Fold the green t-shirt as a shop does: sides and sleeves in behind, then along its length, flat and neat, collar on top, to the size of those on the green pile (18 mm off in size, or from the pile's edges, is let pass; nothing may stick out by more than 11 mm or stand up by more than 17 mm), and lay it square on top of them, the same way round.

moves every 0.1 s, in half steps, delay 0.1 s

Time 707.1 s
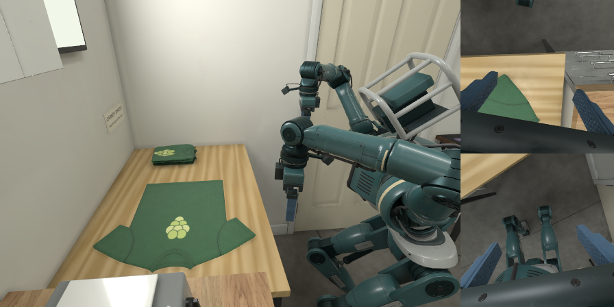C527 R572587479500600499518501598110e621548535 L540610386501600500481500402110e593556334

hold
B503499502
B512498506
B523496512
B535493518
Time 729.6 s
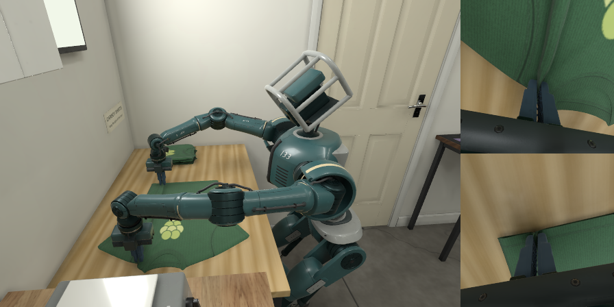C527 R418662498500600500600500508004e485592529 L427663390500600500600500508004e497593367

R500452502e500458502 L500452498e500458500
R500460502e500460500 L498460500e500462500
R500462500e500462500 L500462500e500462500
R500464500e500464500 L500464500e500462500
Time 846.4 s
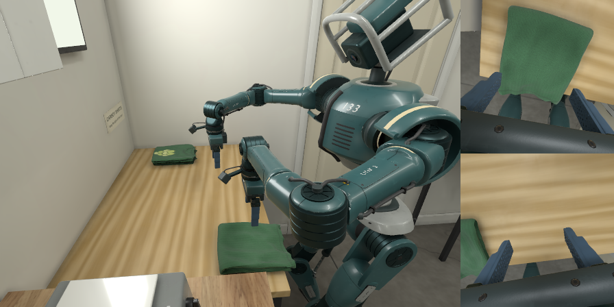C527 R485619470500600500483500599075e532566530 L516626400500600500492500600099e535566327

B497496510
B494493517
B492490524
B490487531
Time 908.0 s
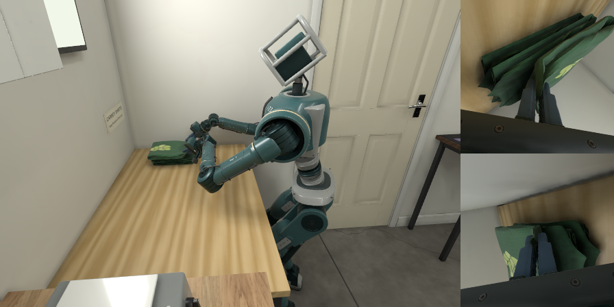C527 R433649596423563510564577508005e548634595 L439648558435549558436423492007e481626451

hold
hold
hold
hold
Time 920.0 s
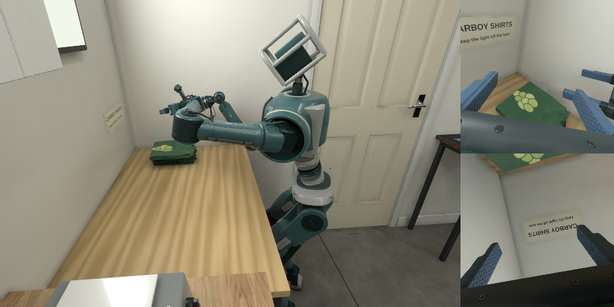C527 R434598576406534493507500400110e530638567 L432584539439529574577500563109e468564422

hold
hold
hold
hold
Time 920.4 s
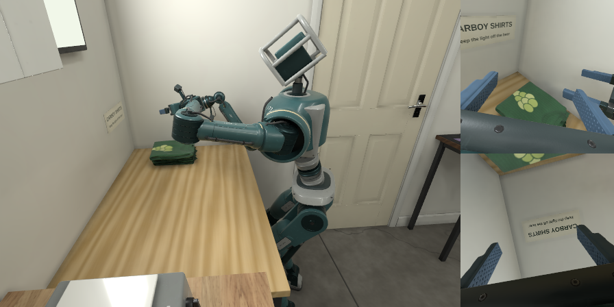C527 R434598576406534493507500400110e530638567 L432584539439529574577500563109e468564422

hold
hold
hold
hold
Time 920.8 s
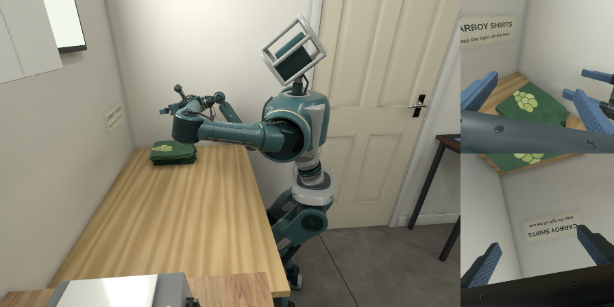C527 R434598576406534493507500400110e530638567 L432584539439529574577500563109e468564422

hold
hold
hold
hold
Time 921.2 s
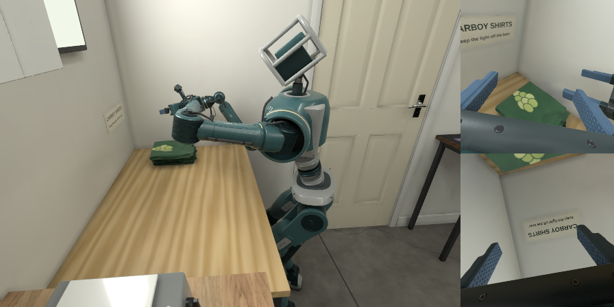C527 R434598576406534493507500400110e530638567 L432584539439529574577500563109e468564422

done
